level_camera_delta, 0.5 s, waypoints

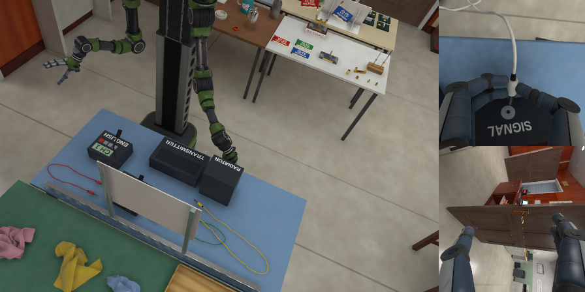R -717 1343 1434, -72 26 -65, -19 -97 -17, 126, tips 0 -75 146, 12 74 147, -12 74 147. L 313 1601 1068, 10 98 -18, 89 -17 -42, 9, tips 0 14 129, 12 -13 130, -12 -12 131. Base. Camera 1631, 13 78 61, 99 -16 0

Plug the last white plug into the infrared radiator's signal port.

R500500500500500500500t500500500i500500500m500500500 L499500500500500500491t500494497i500507496m500506496 B500500500
